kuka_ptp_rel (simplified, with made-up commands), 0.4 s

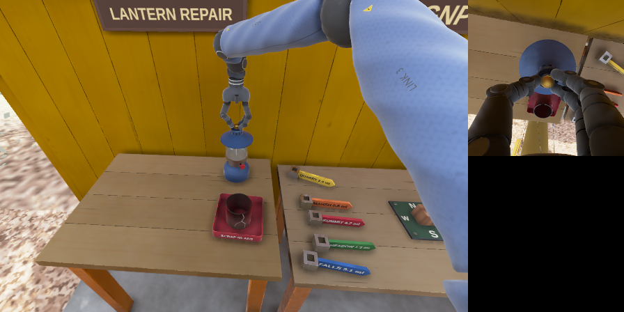R joints 113 -4 -133 58 -63 42 -123, 972 65 313, 0 0 -100, 12 -99 0, 16, tips 0 -20 176, 15 18 177, -15 19 178. Torso joints 733. Camera 144 5 800, 77 7 -63, 8 -100 0

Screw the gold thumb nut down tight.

PTP_REL {A1 -4.04, A2 1.74, A3 9.94, A4 -3.66, A5 -10.15, A6 -7.95, A7 39.32}
GRIP(1.0)
